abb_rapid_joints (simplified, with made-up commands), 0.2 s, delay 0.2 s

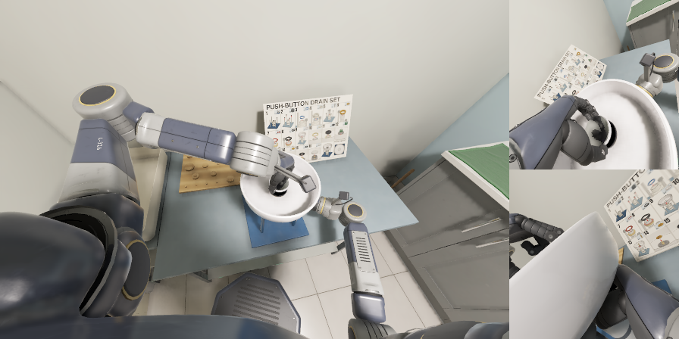R joints 58 10 -63 86 92 -74 -2, 403 6 138, -42 90 -14, 91 42 0, 15, tips 15 27 124, 15 68 125, 7 46 63, -10 43 56, -22 42 51. L joints 28 96 -89 121 60 -77 75, 402 11 238, 0 0 -100, -92 38 0, 52, tips 15 -13 124, 24 -79 126, 7 -81 125, -10 -42 57, -22 -41 52. Torso joints 626. Base. Head 13 52. Camera 107 17 660, 60 14 -79, 23 -97 0
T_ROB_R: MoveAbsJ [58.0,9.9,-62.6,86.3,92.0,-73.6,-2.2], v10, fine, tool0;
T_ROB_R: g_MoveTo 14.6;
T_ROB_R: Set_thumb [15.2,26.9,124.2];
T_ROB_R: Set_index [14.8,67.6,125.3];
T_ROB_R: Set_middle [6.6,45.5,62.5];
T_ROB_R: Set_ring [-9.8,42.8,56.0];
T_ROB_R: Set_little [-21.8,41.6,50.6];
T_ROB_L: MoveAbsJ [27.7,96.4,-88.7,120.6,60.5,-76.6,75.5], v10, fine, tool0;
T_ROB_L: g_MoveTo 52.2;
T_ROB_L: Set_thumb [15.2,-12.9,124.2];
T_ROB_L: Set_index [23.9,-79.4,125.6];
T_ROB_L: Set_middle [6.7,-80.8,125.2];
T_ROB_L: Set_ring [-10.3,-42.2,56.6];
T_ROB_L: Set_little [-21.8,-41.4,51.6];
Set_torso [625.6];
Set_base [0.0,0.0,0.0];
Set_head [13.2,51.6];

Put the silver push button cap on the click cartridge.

T_ROB_R: MoveAbsJ [57.9,10.0,-62.6,86.3,91.9,-73.6,-2.1], v10, fine, tool0;
T_ROB_R: g_MoveTo 0.4;
T_ROB_R: Set_thumb [16.9,42.8,120.2];
T_ROB_R: Set_index [17.8,52.0,120.8];
T_ROB_R: Set_middle [6.6,44.8,63.4];
T_ROB_R: Set_ring [-10.0,42.6,55.9];
T_ROB_R: Set_little [-21.5,41.6,50.5];
T_ROB_L: MoveAbsJ [37.4,102.6,-93.0,116.0,81.5,-49.2,31.3], v200, fine, tool0;
T_ROB_L: g_MoveTo 36.6;
T_ROB_L: Set_thumb [14.5,-30.5,122.2];
T_ROB_L: Set_index [22.9,-71.2,124.5];
T_ROB_L: Set_middle [6.1,-70.2,123.1];
T_ROB_L: Set_ring [-10.5,-42.4,56.4];
T_ROB_L: Set_little [-21.6,-41.4,51.0];
